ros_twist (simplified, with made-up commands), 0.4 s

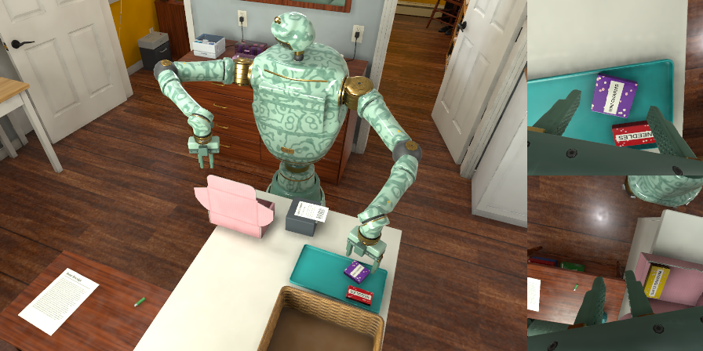R 424 -236 178, 0 -1 -100, -43 90 0, 27. L 554 414 69, -1 -1 -100, 37 93 -1, 87. Base. Camera 1351 415 1088, -69 -30 -66, -40 92 -1

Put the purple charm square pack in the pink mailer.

right_twist: {linear: {x: 0.000, y: 0.000, z: 0.000}, angular: {x: 0.00, y: 0.00, z: 0.00}}
right_gripper: {position: 0.027}
left_twist: {linear: {x: 0.016, y: -0.007, z: -0.101}, angular: {x: 0.00, y: -0.01, z: 0.00}}
left_gripper: {position: 0.081}
cmd_vel: {linear: {x: 0.000, y: 0.000}, angular: {z: 0.000}}
